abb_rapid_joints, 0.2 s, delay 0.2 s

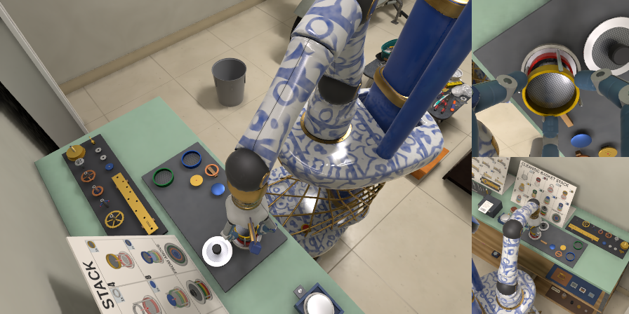R joints -39 22 -1 104 0 55 75, 408 275 72, 0 0 -100, 80 -60 0, 54, tips 0 -34 146, 30 18 146, -31 18 147. Torso joints 470. Camera 484 521 737, -13 -55 -83, -96 27 -3
MoveAbsJ [-39.4,21.7,-1.2,103.6,0.2,54.7,75.2], vmax, fine, tool0;
g_MoveTo 53.6;
Set_thumb [0.0,-34.0,146.3];
Set_index [30.3,17.6,146.2];
Set_middle [-30.6,17.8,146.5];
Set_torso [470.1];

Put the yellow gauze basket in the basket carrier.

MoveAbsJ [-39.4,23.7,-1.1,105.3,0.3,50.8,75.1], vmax, fine, tool0;
g_MoveTo 38.6;
Set_thumb [0.0,-28.8,145.1];
Set_index [24.4,14.0,144.7];
Set_middle [-24.5,14.0,145.0];
